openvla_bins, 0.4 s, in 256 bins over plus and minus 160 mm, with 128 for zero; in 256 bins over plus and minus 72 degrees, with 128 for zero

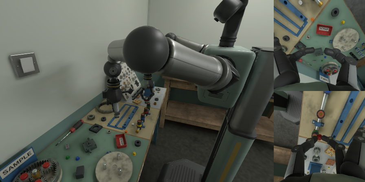R 71 57 940, -2 95 32, -100 -1 -5, 9, tips 0 -14 145, 23 99 133, 0 13 147, -23 99 132. L -110 117 651, -2 91 41, 33 39 -86, 23, tips 0 22 129, 23 -103 129, 0 -20 131, -23 -101 131. Base. Camera 553, 3 -91 -42

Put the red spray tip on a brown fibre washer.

123 155 91 127 115 122 0 128 128 128 128 128 128 128 128 128 128 128 128 128 128 128 128 128 128 48 128 128 128 128 128 128 128 128 128 128 128 128 128 128 128
